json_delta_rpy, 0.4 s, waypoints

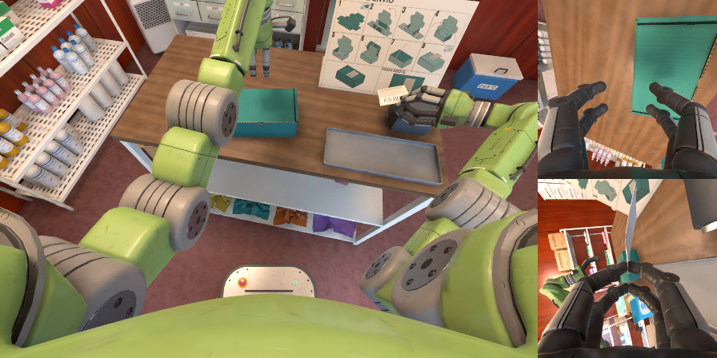R 571 -374 163, 56 75 -35, -25 -25 -94, 0, tips 19 -4 146, 18 6 146, -18 6 146, -18 -3 146. L 715 25 190, 25 1 -97, -97 0 -25, 60, tips 19 38 147, 18 -38 147, -18 -38 146, -18 38 147. Base. Head 0 63. Camera 98 -1 630, 45 0 -89, 0 -100 0

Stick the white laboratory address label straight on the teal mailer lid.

{"right": {"position": {"x": 25.5, "y": 147.1, "z": 13.0}, "rotation": {"roll": 2.5, "pitch": 2.9, "yaw": 2.4}, "thumb": {"thumb_x": 0.0, "thumb_y": 20.8, "thumb_z": -12.3}, "index": {"index_x": 0.0, "index_y": -27.8, "index_z": -17.3}, "middle": {"middle_x": 0.0, "middle_y": -28.2, "middle_z": -17.7}, "ring": {"ring_x": 0.0, "ring_y": 29.5, "ring_z": -19.2}}, "left": {"position": {"x": -0.1, "y": -1.0, "z": 0.0}, "rotation": {"roll": 0.0, "pitch": -0.1, "yaw": 0.0}, "thumb": {"thumb_x": 0.0, "thumb_y": 0.2, "thumb_z": 0.0}, "index": {"index_x": 0.0, "index_y": 0.5, "index_z": -0.7}, "middle": {"middle_x": 0.0, "middle_y": 0.4, "middle_z": 0.2}, "ring": {"ring_x": 0.0, "ring_y": 0.3, "ring_z": 0.0}}, "base": {"forward": 0.1, "left": 0.1, "turn_left": 0.0}}
